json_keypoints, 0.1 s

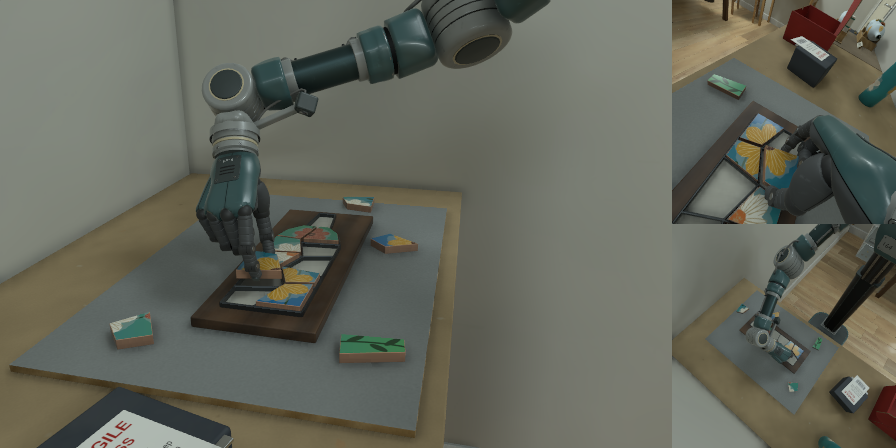R 537 -100 54, -23 -4 -97, -9 100 -2, 30, tips 15 15 124, 16 76 125, 6 45 63, -10 43 56, -22 42 51. Base. Camera 276 502 354, 24 -90 -36, -97 -26 0
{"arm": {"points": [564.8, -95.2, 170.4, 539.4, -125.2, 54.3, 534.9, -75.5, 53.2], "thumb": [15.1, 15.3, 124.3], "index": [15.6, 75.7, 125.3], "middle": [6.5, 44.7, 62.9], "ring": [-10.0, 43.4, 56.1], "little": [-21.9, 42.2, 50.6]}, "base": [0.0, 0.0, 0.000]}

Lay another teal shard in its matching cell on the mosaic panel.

{"arm": {"points": [562.0, -85.8, 167.7, 538.2, -116.2, 52.8, 535.7, -81.8, 49.4], "thumb": [16.1, 33.5, 121.2], "index": [16.4, 58.0, 122.2], "ring": [-10.1, 43.6, 56.0], "little": [-21.6, 42.2, 50.5]}, "base": [-0.2, 0.0, 0.000]}
